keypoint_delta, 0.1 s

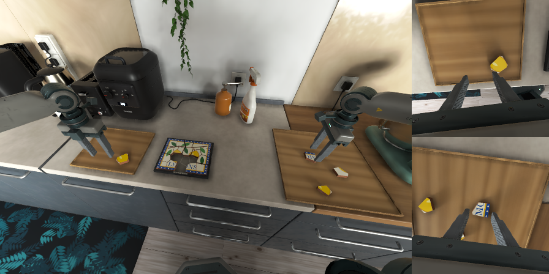R 466 534 421, 0 100 0, 18 0 98, 57. L -421 513 401, 0 100 0, 100 0 -8, 63. Base. Head -6 46. Camera 585, 0 72 69, 100 0 0

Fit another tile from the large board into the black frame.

R499509500 L500500500500500500500500500 B500500500 E501500
